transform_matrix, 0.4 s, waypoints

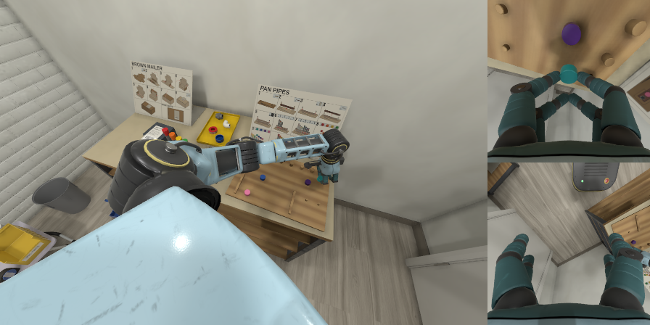R 365 -265 406, 0 0 -100, 0 100 0, 112, tips 19 -66 131, 19 66 131, -19 66 131, -19 -66 131. L 604 137 64, 21 -16 -97, 60 80 0, 20, tips 18 18 131, 19 -18 131, -19 -6 127, -19 7 127. Base. Head 52 53. Camera 100 57 659, 37 48 -80, 79 -61 0
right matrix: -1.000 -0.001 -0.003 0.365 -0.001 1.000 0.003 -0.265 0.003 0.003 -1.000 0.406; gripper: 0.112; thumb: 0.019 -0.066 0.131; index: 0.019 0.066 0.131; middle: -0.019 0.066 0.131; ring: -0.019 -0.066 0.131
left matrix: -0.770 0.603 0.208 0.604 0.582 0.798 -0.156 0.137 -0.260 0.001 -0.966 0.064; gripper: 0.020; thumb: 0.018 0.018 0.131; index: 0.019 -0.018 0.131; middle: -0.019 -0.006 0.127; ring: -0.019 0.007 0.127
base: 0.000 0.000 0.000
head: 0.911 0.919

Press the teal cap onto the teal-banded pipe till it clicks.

right matrix: -1.000 -0.001 -0.002 0.365 -0.001 1.000 0.001 -0.263 0.002 0.001 -1.000 0.406
left matrix: -0.713 0.675 0.189 0.508 0.652 0.738 -0.176 0.250 -0.259 -0.002 -0.966 0.108; gripper: 0.005; thumb: 0.018 0.008 0.128; index: 0.019 -0.004 0.126; middle: -0.019 -0.003 0.126; ring: -0.019 0.004 0.126
head: 0.910 0.920
